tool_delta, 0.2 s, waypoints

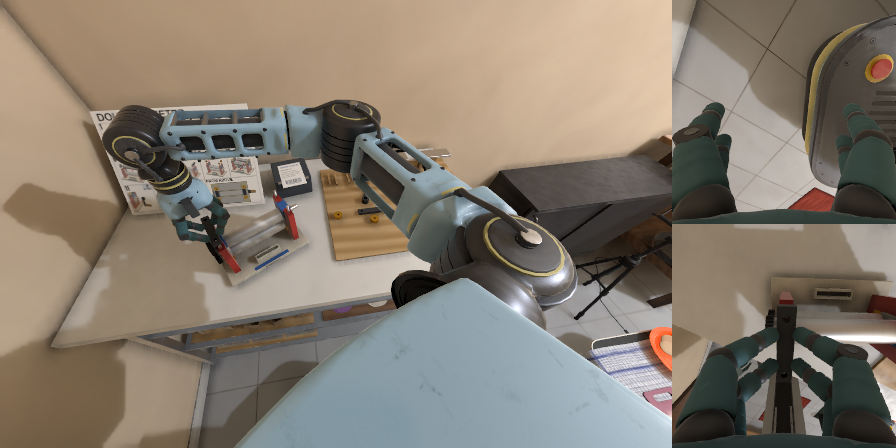R -281 395 300, -1 100 2, 78 0 63, 12, tips 19 -12 130, 19 16 131, -19 15 131, -19 -14 130. L -235 981 -250, 0 100 0, 72 0 70, 112, tips 19 66 131, 19 -66 131, -19 -66 131, -19 66 131. Base. Head -44 52. Camera 1355, 0 78 62, 100 0 0

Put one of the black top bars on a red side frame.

R499500508500500500488t500512495i500480491m500481491r500517492 L500500500500500500500 B500500500
